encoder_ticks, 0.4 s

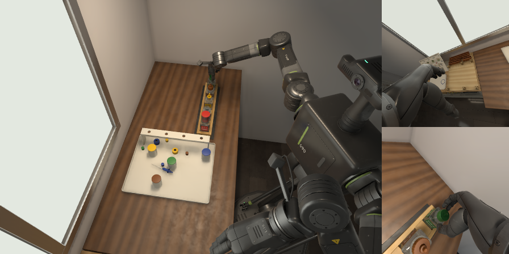R joints 81 110 -105 89 55 -65 94, 162 -762 126, -1 3 -100, -18 -98 -3, 44, tips 15 17 124, 24 77 126, 7 77 126, -10 40 62, -21 40 57. L joints 110 39 -55 87 74 -112 40, 477 234 561, 0 0 -100, -100 0 0, 96, tips 15 12 123, 21 -106 124, 4 -106 125, -13 -107 122, -28 -104 102. Torso joints 353. Base. Camera 618 339 1154, -17 -59 -79, -96 28 0
2972,3298,855,3058,2674,1306,3123,44,15,17,124,24,77,126,7,77,126,-10,40,62,-21,40,57,3295,2495,1425,3038,2888,769,2504,96,15,12,123,21,-106,124,4,-106,125,-13,-107,122,-28,-104,102,353,0,0,2048

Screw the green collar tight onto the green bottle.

2875,3379,868,3054,2840,1676,2622,31,15,24,124,24,68,126,7,69,126,-10,40,67,-21,39,60,3296,2494,1425,3035,2888,769,2503,96,15,12,123,21,-106,124,4,-106,125,-13,-107,122,-28,-104,102,352,0,0,2048
